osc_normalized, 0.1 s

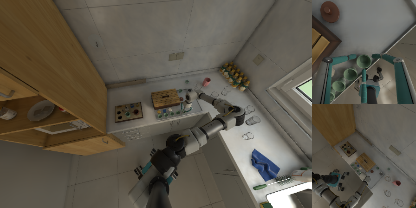R 194 -649 36, 0 0 -100, -94 34 0, 58, tips 0 -36 200, 31 18 199, -31 18 200. Base. Head -46 59. Camera 46 -61 1074, 36 -37 -86, -72 -70 0

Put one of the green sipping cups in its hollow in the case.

[0.000, 0.000, 0.000, 0.000, 0.000, 0.000, 0.41, 0.000, 0.030, 0.000, -0.024, -0.011, 0.000, 0.024, -0.011, 0.000, 0.000, 0.000, 0.000, 0.000, 0.000]
